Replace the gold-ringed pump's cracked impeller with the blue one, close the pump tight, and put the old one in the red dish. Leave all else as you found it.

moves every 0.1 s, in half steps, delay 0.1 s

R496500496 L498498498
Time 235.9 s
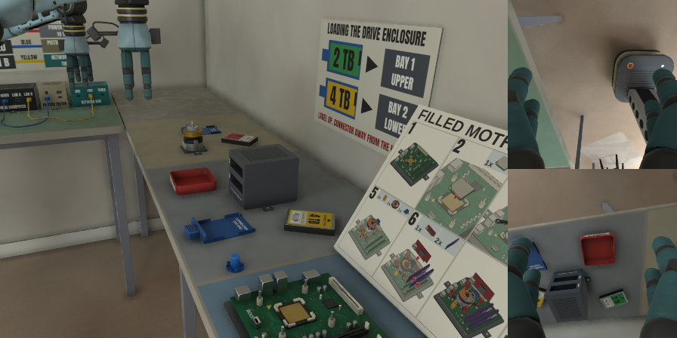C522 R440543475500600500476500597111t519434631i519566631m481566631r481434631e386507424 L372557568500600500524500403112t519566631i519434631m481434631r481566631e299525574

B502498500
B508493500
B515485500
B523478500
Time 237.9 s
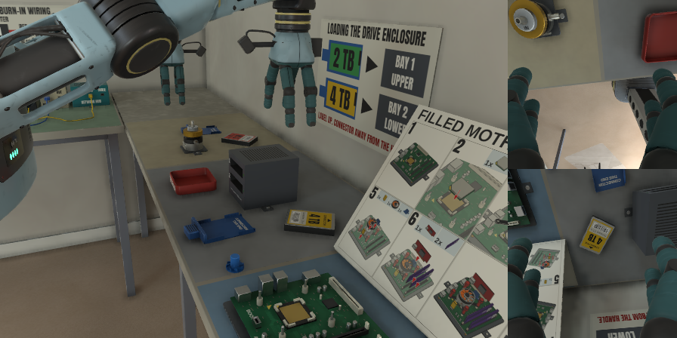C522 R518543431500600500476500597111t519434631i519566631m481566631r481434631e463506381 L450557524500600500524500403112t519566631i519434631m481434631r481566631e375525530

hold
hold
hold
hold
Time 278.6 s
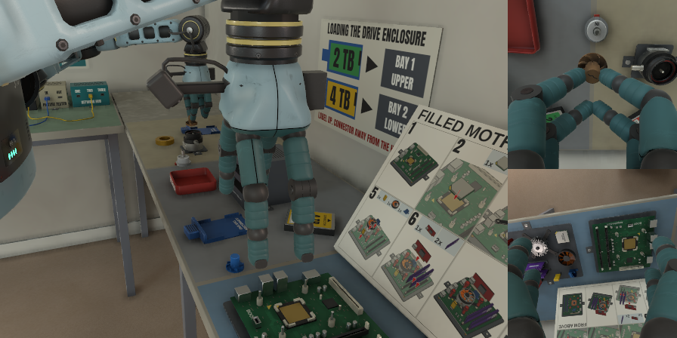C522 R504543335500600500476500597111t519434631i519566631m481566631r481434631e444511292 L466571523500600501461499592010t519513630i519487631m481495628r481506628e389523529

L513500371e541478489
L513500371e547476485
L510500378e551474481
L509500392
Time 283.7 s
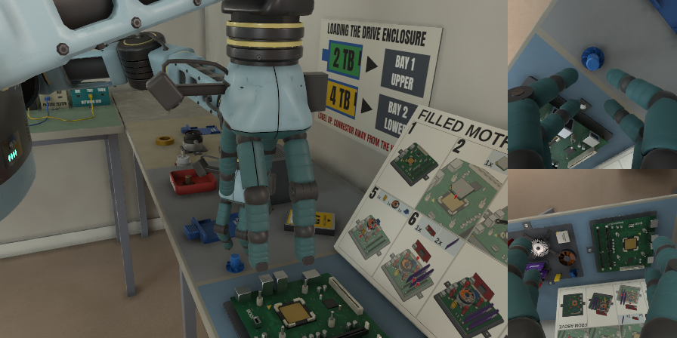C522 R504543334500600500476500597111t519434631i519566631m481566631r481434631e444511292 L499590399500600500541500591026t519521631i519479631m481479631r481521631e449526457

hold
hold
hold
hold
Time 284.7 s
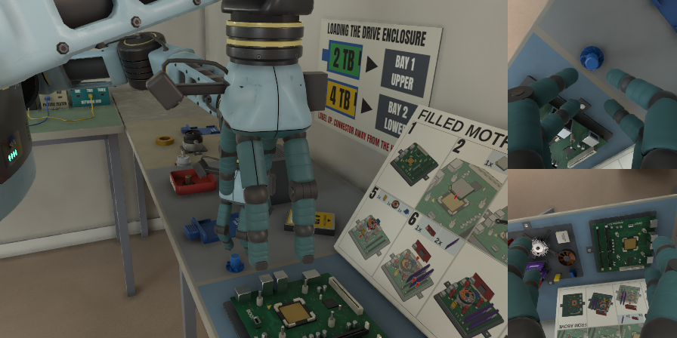C522 R504543335500600500476500597111t519434631i519566631m481566631r481434631e444511292 L499591399500600500542500591026t519521631i519479631m481479631r481521631e449526457

L500536502
L500548500
L498548500
L496532502
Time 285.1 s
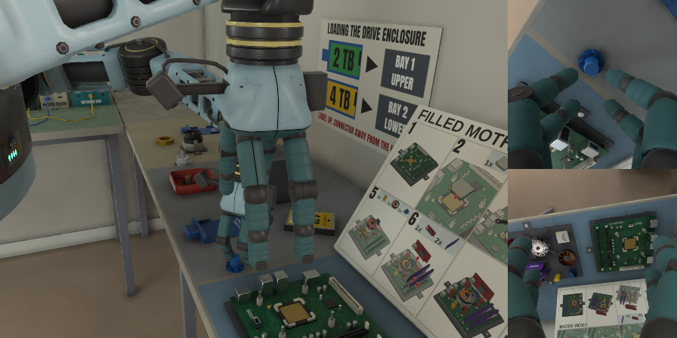C522 R504543335500600500476500597111t519434631i519566631m481566631r481434631e444511292 L500597399500600500541500591026t519521631i519479631m481479631r481521631e450529456

L496516502
hold
L498500502
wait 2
Lt500496500i500505500m500505500r500495500
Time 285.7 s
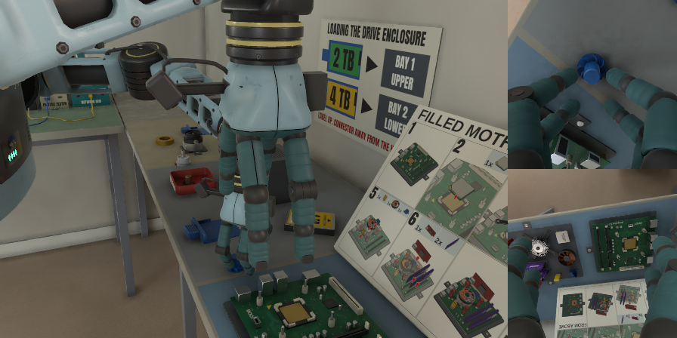C522 R504543335500600500476500597111t519434631i519566631m481566631r481434631e444511292 L500600399500600500542500591026t519521631i519479631m481479631r481521631e450531456

hold
Li500505500m500505500r500495500
Lt500496501i500505500m500505500r500495500
Lt500496501i500505500m500505500r500495500
Lt500496500i500505500m500505500r500495500
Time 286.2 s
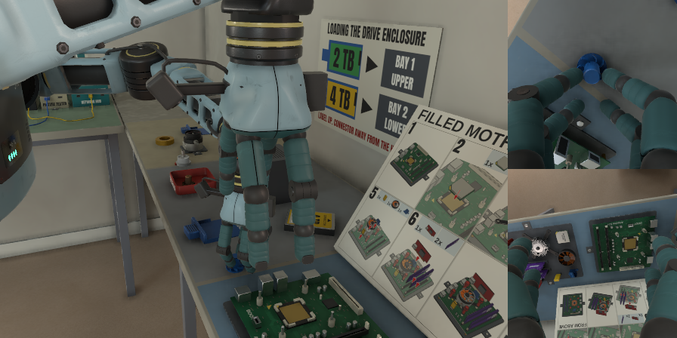C522 R504543335500600500476500597111t519434631i519566631m481566631r481434631e444511292 L500600399500600500542500591016t519516631i519484631m481485631r481515631e450531456

Lt500499499i500502499m500501499r500498499
Lt500494497i500509496m500507497r500493497
Lt500490495i500516492m500513493r500486493
Lt500487495i500519491m500517492r500483492
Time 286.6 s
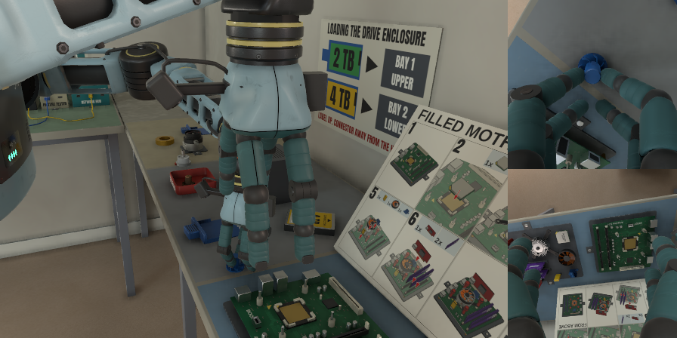C522 R504543335500600500476500597111t519434631i519566631m481566631r481434631e444511292 L500600399500600500541500591013t519515631i519485631m481488631r481511631e450531456

L498482502m500513494r500487494
L498456502
L498426502
L496406502r500489494
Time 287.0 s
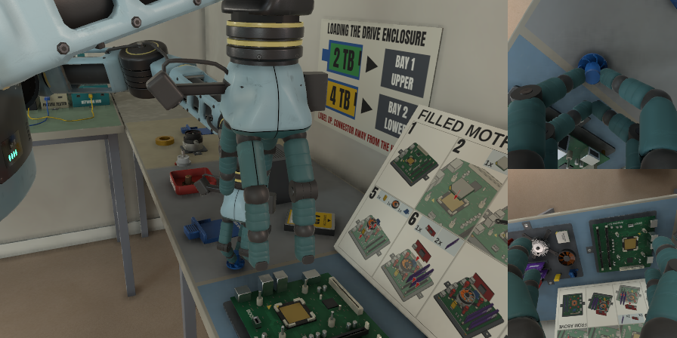C522 R504543335500600500476500597111t519434631i519566631m481566631r481434631e444511292 L500598399500600500541500591010t519513630i519487630m481494628r481505628e450530456

L496396506
L493392514500498502500
L489396537500494502500
L481408571500490500500
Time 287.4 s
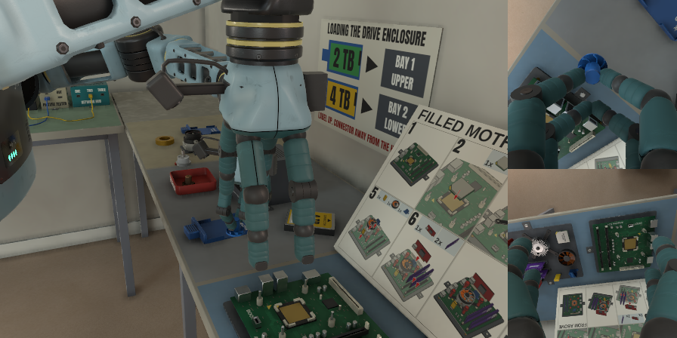C522 R504543335500600500476500597111t519434631i519566631m481566631r481434631e444511292 L500580400500600500541500591010t519513630i519487630m481494628r481505628e449522457

L473432602500486500500e481450599
L470460622500482500500
L467482630500480502500
L467496632500480502500
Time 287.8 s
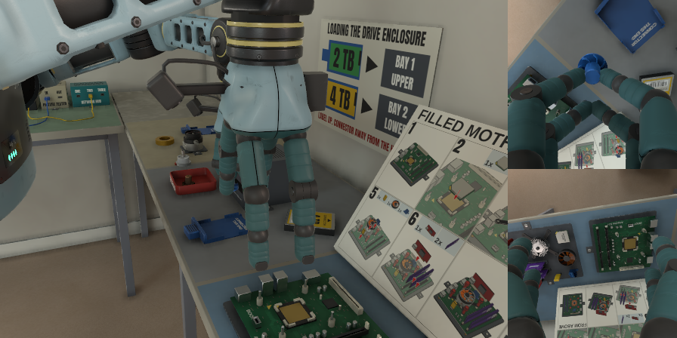C522 R504543335500600500476500597111t519434631i519566631m481566631r481434631e444511292 L496567414501600500534500594010t519513630i519487630m481494628r481505628e446513473

L467500632500480502500
L467502632502480502500
L465502632502482502500
L465502632502482502500
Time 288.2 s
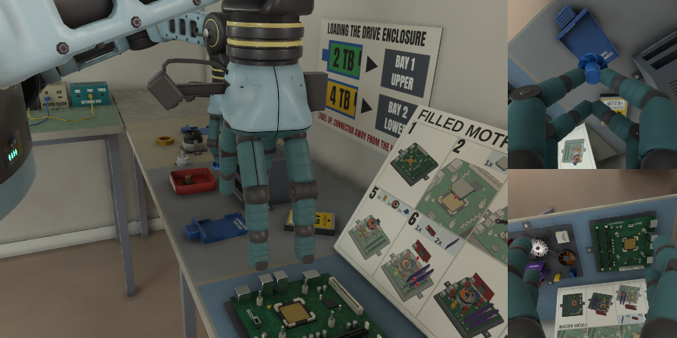C522 R504543335500600500476500597111t519434631i519566631m481566631r481434631e444511292 L492566434501600499524501597010t519513630i519487630m481494628r481505628e438511493

L465502634500480502500
L467502634500480502500
L467502634502480502500
L465502632502480502500
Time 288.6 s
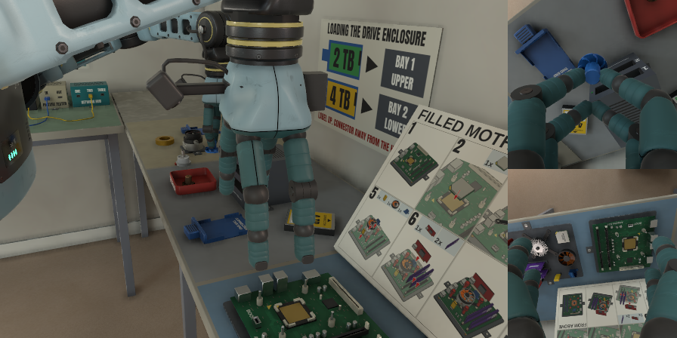C522 R504543335500600500476500597111t519434631i519566631m481566631r481434631e444511292 L485567460501600499511501599010t519513630i519487630m481494628r481505628e426513509

L465502632502480502500
L465502632502480500500e424516551
L465502632502482500500e427516543
L465502632502482500500e429518537
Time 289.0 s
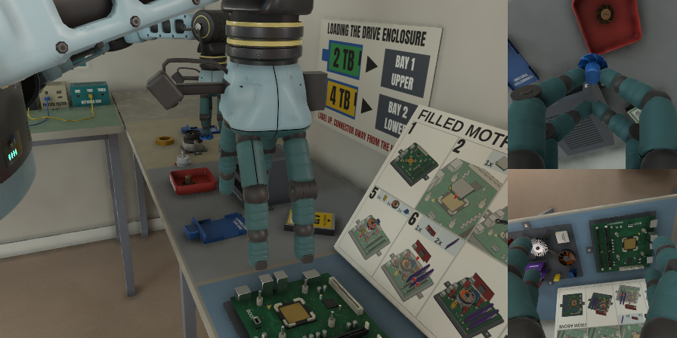C522 R504543335500600500476500597111t519434631i519566631m481566631r481434631e444511292 L480567482500600499500501600010t519513630i519487630m481494628r481505628e413516520

L465502632502480502500e438520530
L467502632500480502500
L467502632502480502500
L465502632502480500500
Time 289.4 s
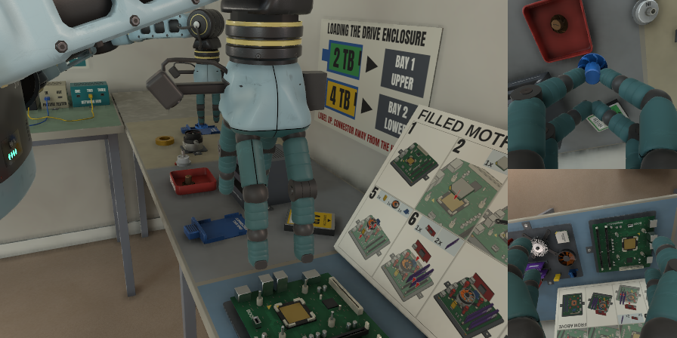C522 R504543335500600500476500597111t519434631i519566631m481566631r481434631e444511292 L474567505500600499488501599010t519513630i519487630m481494628r481505628e401519526

L465502630502480500500
L465502630502480500500
L465502630502480502500
L465502632502480500500
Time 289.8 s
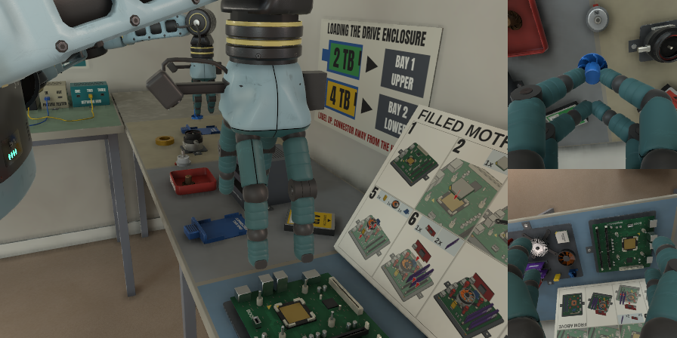C522 R504543335500600500476500597111t519434631i519566631m481566631r481434631e444511292 L470567524500600499478501598010t519513630i519487630m481494628r481505628e393523528

L465508628502482500500
L468524618502484500500
L474548592502486502500e500506500
L482574559
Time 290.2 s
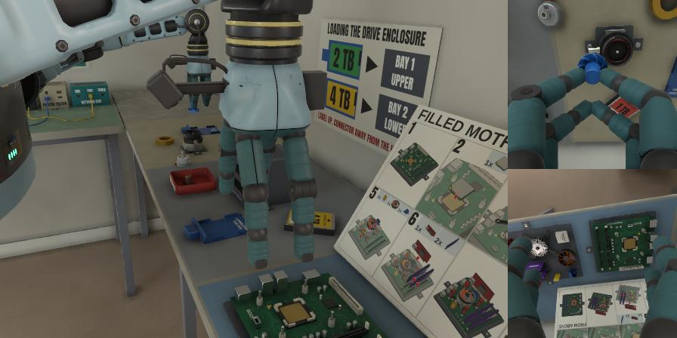C522 R504543335500600500476500597111t519434631i519566631m481566631r481434631e444511292 L464567547501600499468502595010t519513630i519487630m481494628r481505628e390525529

L490582529504496500500
L493576512
L496556504
hold
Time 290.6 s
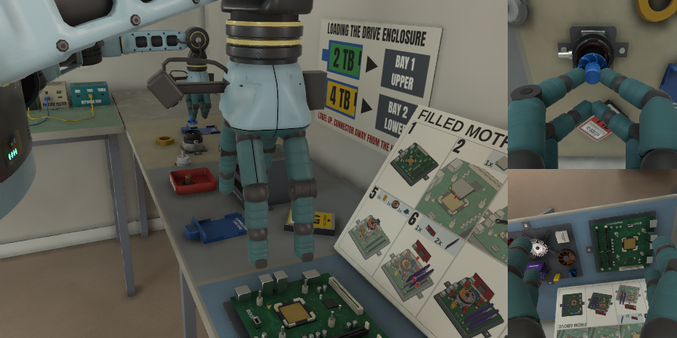C522 R504543335500600500476500597111t519434631i519566631m481566631r481434631e444511292 L461581557500600499463500593010t519513630i519487630m481494628r481505628e390528530

hold
L498502498
hold
hold
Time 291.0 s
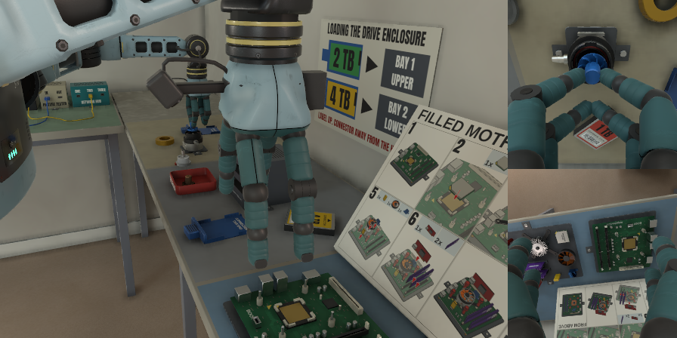C522 R504543335500600500476500597111t519434631i519566631m481566631r481434631e444511292 L461585557500600500463500593010t519513630i519487630m481494628r481505628e390529530

hold
hold
L498498498
L498496496
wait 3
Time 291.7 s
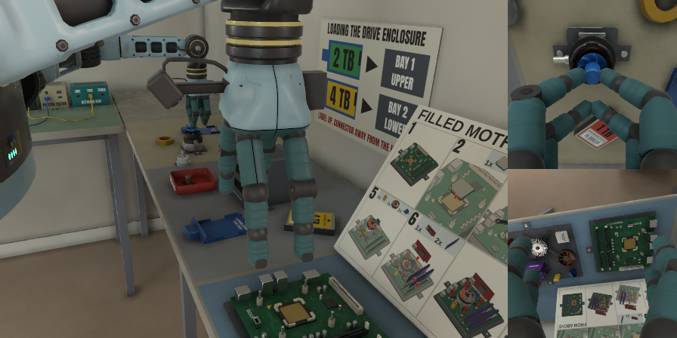C522 R504543335500600500476500597111t519434631i519566631m481566631r481434631e444511292 L461585557500600500463500593010t519513630i519487630m481494628r481505628e389529530

hold
L500500498
hold
L500502498
L498504498
L498506498
L498508498
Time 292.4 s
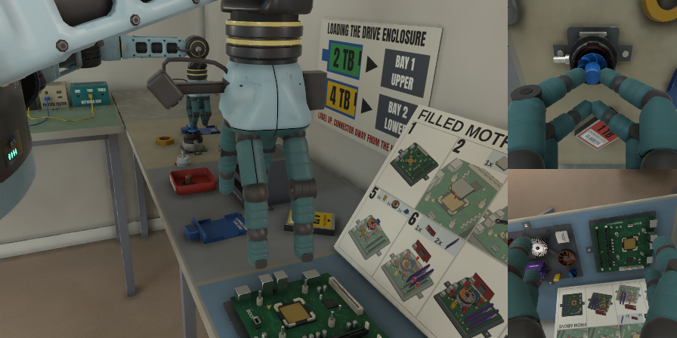C522 R504543335500600500476500597111t519434631i519566631m481566631r481434631e444511292 L462585557500600500463500593010t519513630i519487630m481494628r481505628e390529530

L498510498
L498512498
L498512500
L498510500
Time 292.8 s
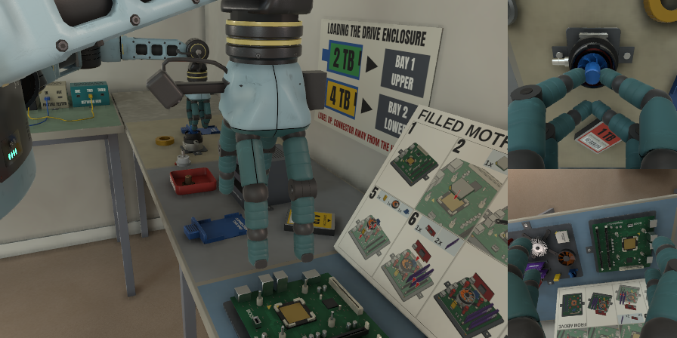C522 R504543335500600500476500597111t519434631i519566631m481566631r481434631e444511292 L462587556500600500463500593010t519513630i519487630m481494628r481505628e390529530

L498510500
L498510498
hold
hold
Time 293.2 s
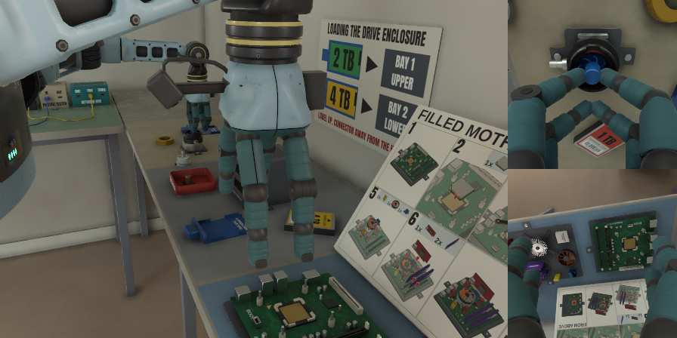C522 R504543335500600500476500597111t519434631i519566631m481566631r481434631e444511292 L462590556500600500463500593010t519513630i519487630m481494628r481505628e390530530

L498500498
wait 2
L498500498500498500500t500494498i500510496m500506497r500494497
Lt500499500i500499500m500499500r500499500
Lt500502500i500498500m500498500r500502500
L498496500t500504500i500496500m500496500r500504500
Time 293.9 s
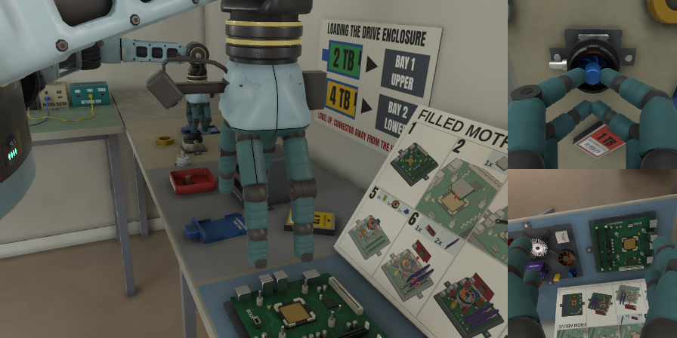C522 R504543335500600500476500597111t519434631i519566631m481566631r481434631e444511292 L461590556500600500462500593011t519514631i519487631m481493628r481506629e390530530

L498478498
L498456496
L497448482m500495501r500506501
L499452462i500499500m500494502r500507502
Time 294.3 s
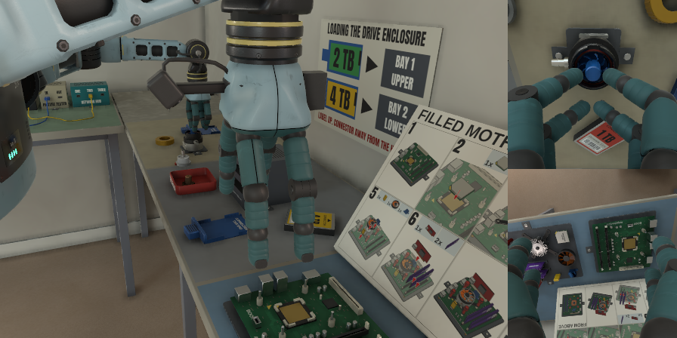C522 R504543335500600500476500597111t519434631i519566631m481566631r481434631e444511292 L462587556500600500462500593019t519518631i519483631m481490628r481509629e389529530

L498468434m500493502r500507502
L498486408r500505501
L497506392r500504501
L496524387m500498501
